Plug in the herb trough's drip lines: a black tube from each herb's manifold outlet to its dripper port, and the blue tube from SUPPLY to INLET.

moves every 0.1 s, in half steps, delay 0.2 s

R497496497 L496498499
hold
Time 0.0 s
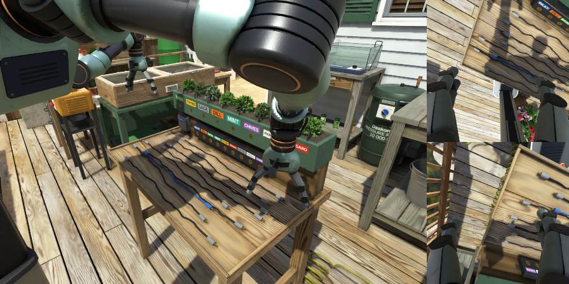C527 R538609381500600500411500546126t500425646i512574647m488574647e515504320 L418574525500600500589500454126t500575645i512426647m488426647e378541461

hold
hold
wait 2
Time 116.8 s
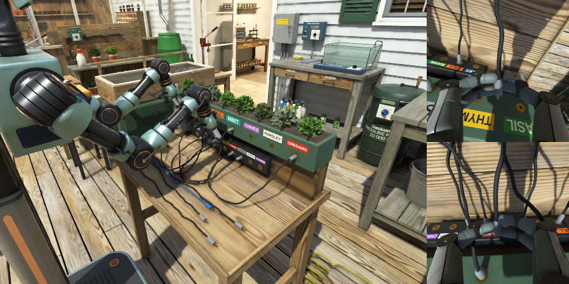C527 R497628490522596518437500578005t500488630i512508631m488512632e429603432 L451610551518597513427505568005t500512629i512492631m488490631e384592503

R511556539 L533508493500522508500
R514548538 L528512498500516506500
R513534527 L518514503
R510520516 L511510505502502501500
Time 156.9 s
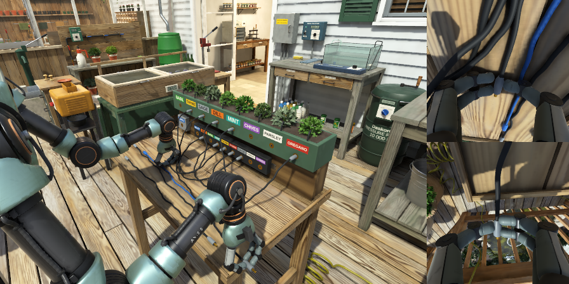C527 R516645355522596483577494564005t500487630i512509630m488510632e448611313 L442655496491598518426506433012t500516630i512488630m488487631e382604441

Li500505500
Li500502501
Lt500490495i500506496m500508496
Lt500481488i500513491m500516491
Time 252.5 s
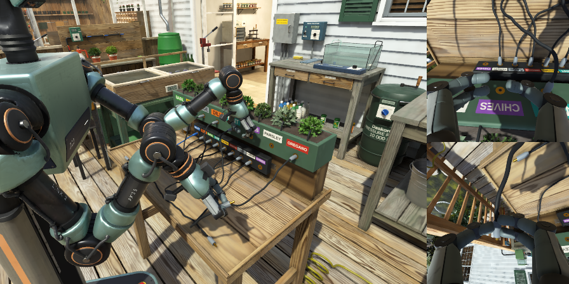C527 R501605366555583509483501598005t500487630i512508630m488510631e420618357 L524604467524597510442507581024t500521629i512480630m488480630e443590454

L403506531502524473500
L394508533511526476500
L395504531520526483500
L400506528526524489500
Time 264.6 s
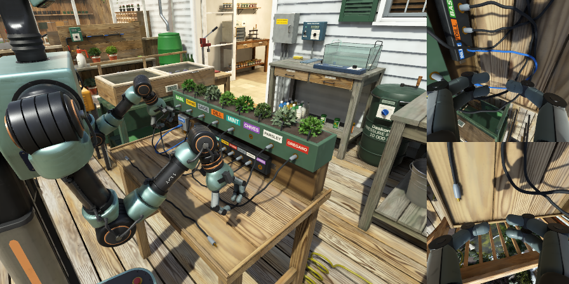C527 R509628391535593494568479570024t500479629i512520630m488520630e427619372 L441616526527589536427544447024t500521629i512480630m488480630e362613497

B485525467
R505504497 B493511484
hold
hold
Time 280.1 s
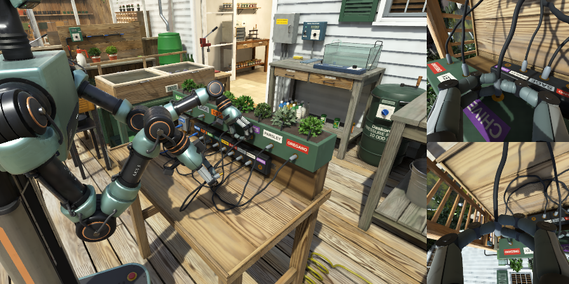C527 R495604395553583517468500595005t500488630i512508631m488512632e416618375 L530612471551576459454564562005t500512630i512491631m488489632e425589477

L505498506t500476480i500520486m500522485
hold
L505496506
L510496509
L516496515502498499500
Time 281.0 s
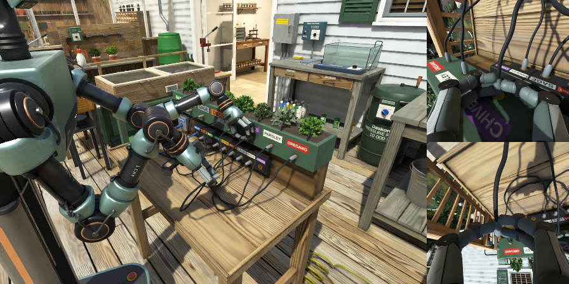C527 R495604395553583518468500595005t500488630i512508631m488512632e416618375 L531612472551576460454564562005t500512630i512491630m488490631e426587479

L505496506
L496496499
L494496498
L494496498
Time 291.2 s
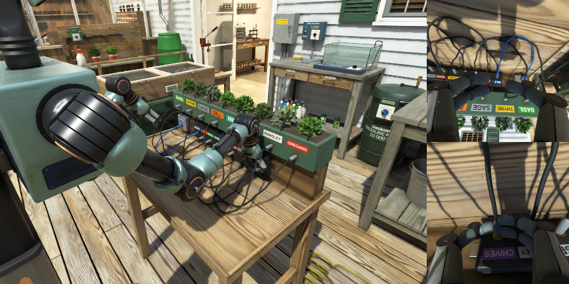C527 R539642461522596518438500579005t500487631i512508632m488511632e474602391 L432604503538583541427499569024t500521629i512480630m488480630e379618440

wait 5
R508500507504498495500
R514500510507498490500
R520498516
R525498520
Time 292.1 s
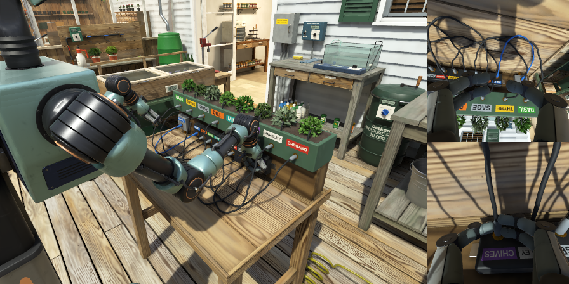C527 R539643461524595519438500578005t500487631i512508632m488512632e474602391 L432604503538583541427499569024t500521629i512480630m488480630e379618440

R527496521
R522496517
R507498504
R497500497
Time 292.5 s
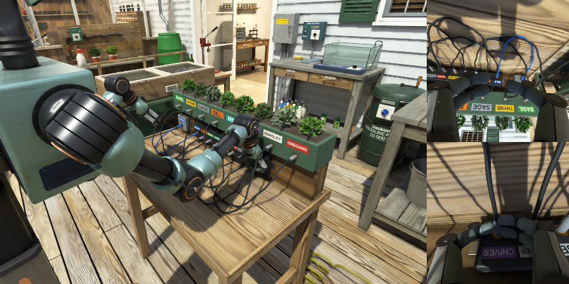C527 R540643461526594520438500578005t500487631i512508632m488511632e474602391 L431604502538583541427499569024t500521629i512480630m488480630e379618440

R495500496502500499500
hold
hold
hold
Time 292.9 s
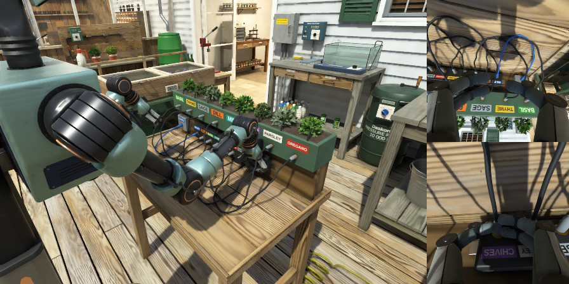C527 R540643461527594522438500578005t500488631i512508632m488511632e473604390 L433605504538583541427499569024t500521629i512480630m488480630e380618440

Rt500525479
Rt500519485i500486489m500484489
Rt500504495i500501496m500497496
Rt500493500i500511499m500507499
Rt500490501i500513500m500509499
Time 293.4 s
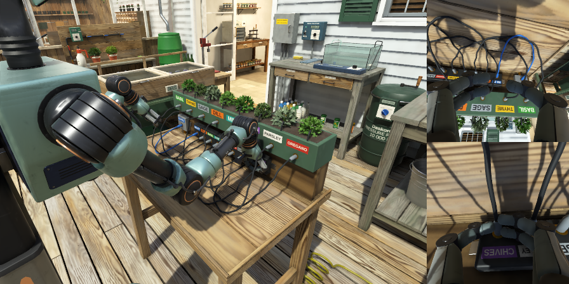C527 R540643461527594522438499578005t500487631i512508632m488511632e473604390 L432605503538583541427499569024t500521629i512480630m488480630e379618440

R497498497t500489501i500512500m500510499
Rt500494499i500505500m500505500
Rt500499499i500501500
hold
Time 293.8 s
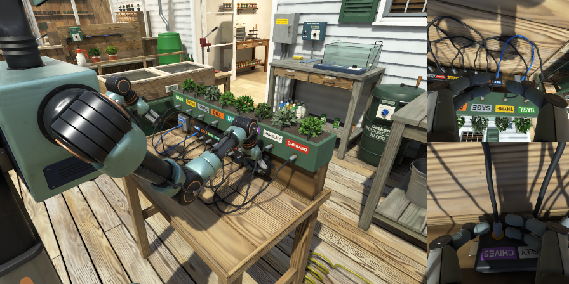C527 R539643461527594522438499578026t500477630i512521630m488520630e472604390 L432605503538583541427499569024t500521629i512480630m488480630e379618440

hold
R499496498t500501500
R497490497
R493484496
R483468493
R474452488
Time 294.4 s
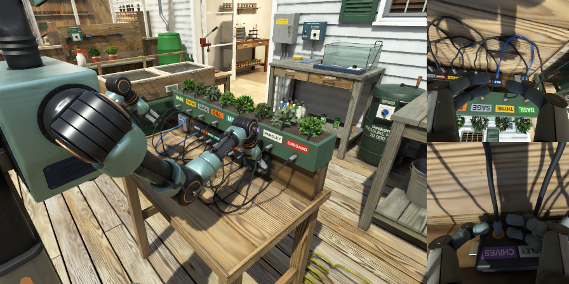C527 R540642461527594522438499578025t500479630i512520631m488521630e472604390 L432605503538583541427499569024t500521629i512480630m488480630e379618440

R466436488
R466428490
R475420493
R489416497
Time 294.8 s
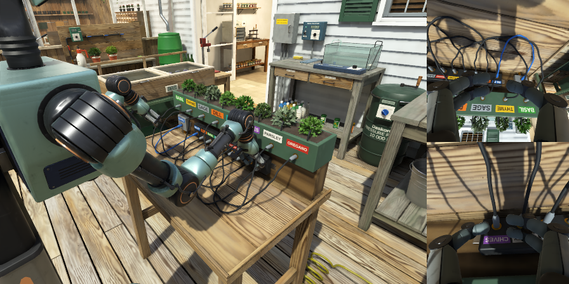C527 R534632459527594522438499578025t500479630i512520631m488521630e468605391 L432605503538583541427499569024t500521629i512480630m488480630e379618440

R498410499
R498404499
R496410499
R498420499m500503501
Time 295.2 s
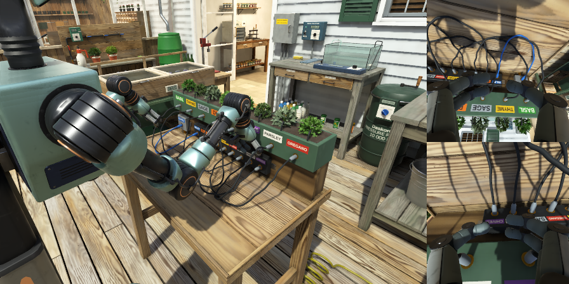C527 R532618458526594521438500578022t500480629i512520631m488518630e470601396 L433605503538583541427499569024t500521629i512480630m488480630e380618440

R498462499
R502490499
hold
hold
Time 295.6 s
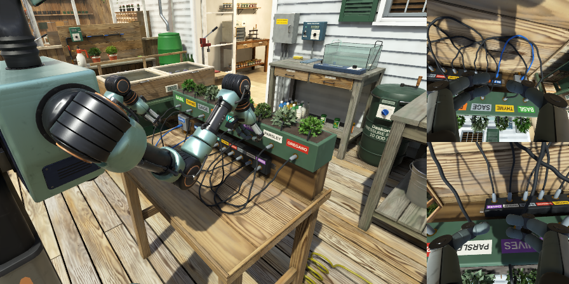C527 R532605459527594522438500578024t500479630i512520631m488520631e472597399 L432604503538583541427499569024t500521629i512480630m488480630e379618440

hold
hold
hold
R499500498
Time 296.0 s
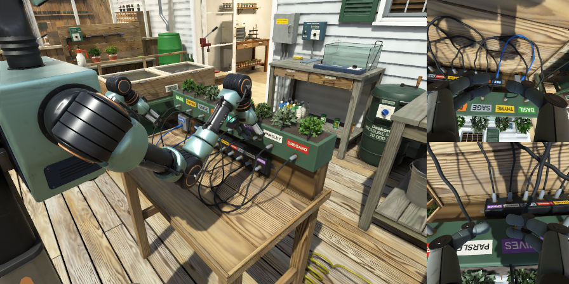C527 R532605458527594522438499578024t500479630i512520631m488520631e472597399 L432605503538583541427499569024t500521629i512480630m488480630e379618440

hold
R497498497
hold
hold
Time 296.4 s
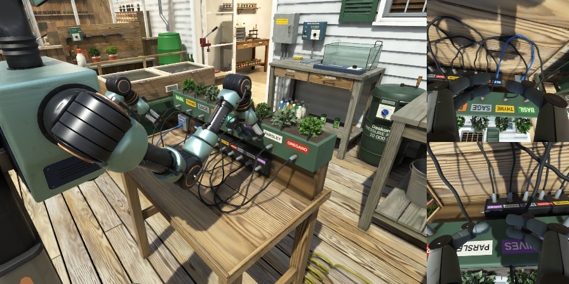C527 R532605458527594522438499578024t500479630i512520631m488520631e472597399 L432605503538583541427499569024t500521629i512480630m488480630e379618440

R491498487501498498500t500492500i500508500m500508500 Lt500509500i500491500m500491500
R483498472503498497500t500486504i500516506m500516506 L499498498t500514504i500482507m500483507
R472498448510496495500t500483510i500516510m500516510 L495498494t500516510i500481512m500481512
R461498428517494493500t500486511 L492498491502500499500t500513511
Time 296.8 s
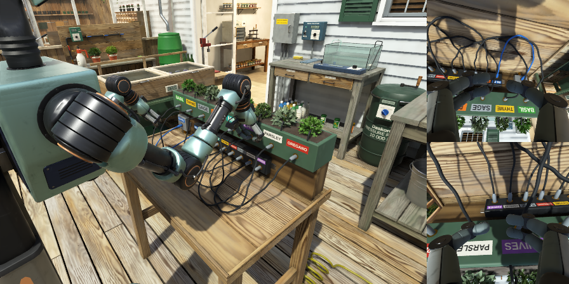C527 R531605457527594522437500578031t500475630i512523631m488524631e470599397 L432605503538583541427499569032t500525629i512477631m488476630e379618440

R454498415520492489500t500492507i500508506m500508506 L491498489i500493506
R453498413518494489500i500504503 L491498489t500503503m500498502
R451498412514494488500i500503502 L491498489
R453498415508494488500 L490500491
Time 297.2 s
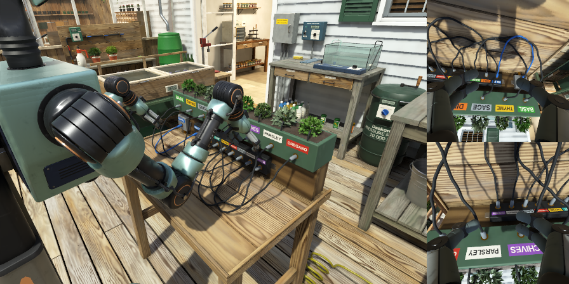C527 R523605443532588534434495575063t500459641i512539641m488539641e461611384 L431605502539582542427499569064t500541641i512460642m488459642e379619438

R457498420504494487500 L492500491
R463498428500494485500 L495500494502500499500t500501500
R476498449497494489500t500499500
R486498469496496493500
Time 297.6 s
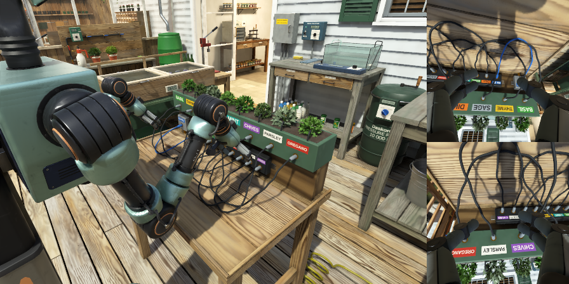C527 R515605426538583541430497572065t500459641i512541642m488541642e452618370 L429605500538582542427499569065t500541641i512459643m488459642e378619436

R496500486
hold
L498498499
hold
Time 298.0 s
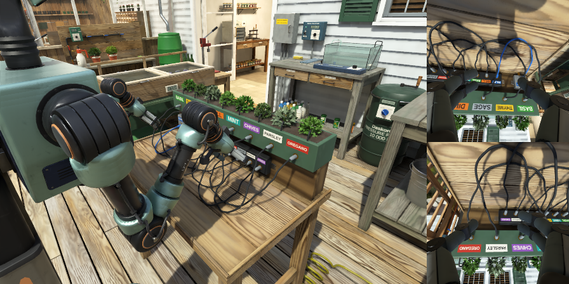C527 R512605420541582541428501570066t500458641i512541642m488541642e449619366 L429605500539582543427499569066t500542641i512459643m488459642e378619435

hold
hold
R500498500
hold
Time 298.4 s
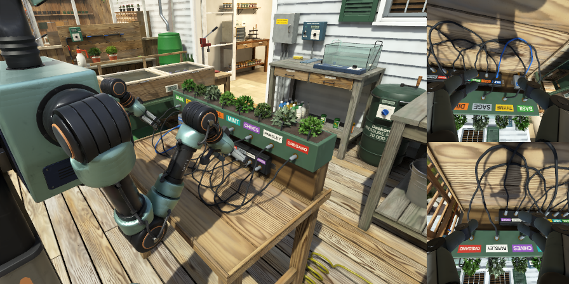C527 R512605420541582540428501570066t500458641i512541642m488541642e449619366 L429605500539582543427499569066t500542641i512459643m488459642e378619435

R500498500
R500498500501500498500
hold
hold
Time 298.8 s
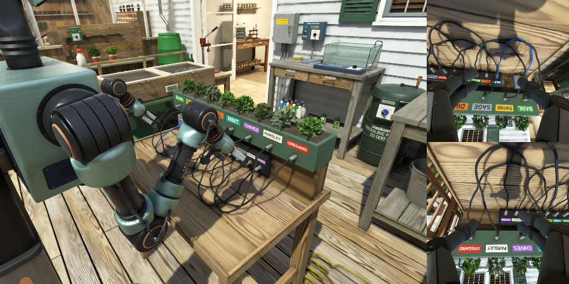C527 R513605421541582540428501570066t500458641i512541642m488541642e450619367 L429605500539582543427499569066t500542641i512459643m488459642e378619435

hold
hold
hold
hold
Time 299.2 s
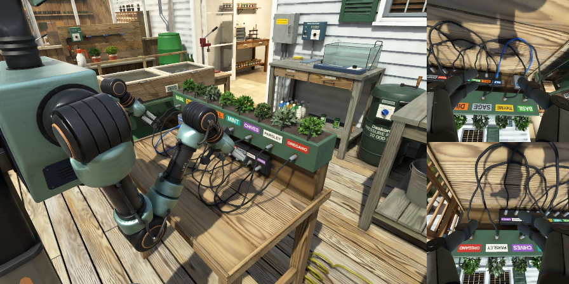C527 R513605421542581541429502570066t500458641i512541642m488541642e449619367 L429605500539582543427499569066t500542641i512459643m488459642e378619435

hold
hold
hold
hold
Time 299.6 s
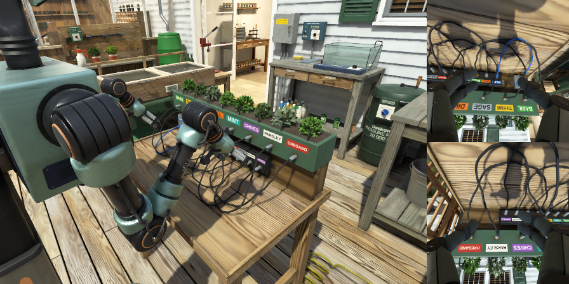C527 R513605421542581541429502570066t500458641i512541642m488541642e449619367 L429605500539582543427499569066t500542641i512459643m488459642e378619435

done
